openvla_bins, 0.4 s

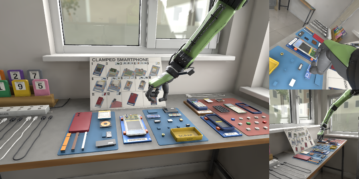R 97 57 703, -8 95 31, -98 -2 -19, 9, tips 17 30 107, 18 64 108, 6 44 74, -10 40 66. Base. Camera 375, 2 -95 -32

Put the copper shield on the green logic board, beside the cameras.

170 149 136 127 126 133 22 128 127 127 128 126 127 128 128 127 128 128 127 128 128 128
